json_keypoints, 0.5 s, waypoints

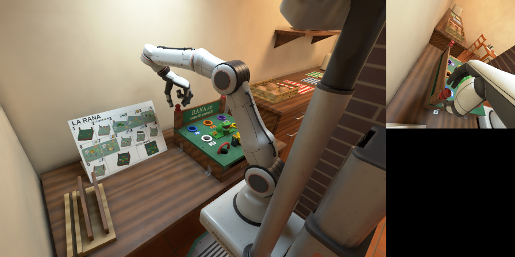R 650 -40 271, 0 0 -100, -26 -97 0, 50, tips 20 31 176, 34 103 177, 9 102 177, -14 58 88, -31 56 79. Base. Camera -142 527 705, 64 -56 -52, -63 -77 5
{"arm": {"points": [650.2, -39.9, 390.5, 659.4, -6.1, 270.6, 641.2, -73.3, 270.5], "thumb": [19.7, 31.3, 176.2], "index": [34.0, 102.8, 177.0], "middle": [9.0, 101.8, 177.5], "ring": [-14.0, 57.6, 88.0], "little": [-30.8, 56.1, 78.5]}, "base": [0.0, 0.0, 0.000]}

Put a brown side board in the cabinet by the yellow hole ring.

{"arm": {"points": [626.8, 11.6, 418.2, 637.6, 46.5, 299.0, 620.6, -19.4, 297.6], "thumb": [21.0, 31.9, 176.9], "index": [33.5, 101.5, 178.1], "middle": [9.3, 101.6, 177.8], "ring": [-14.0, 57.3, 93.2], "little": [-30.7, 56.4, 83.5]}, "base": [0.1, 0.1, 0.000]}
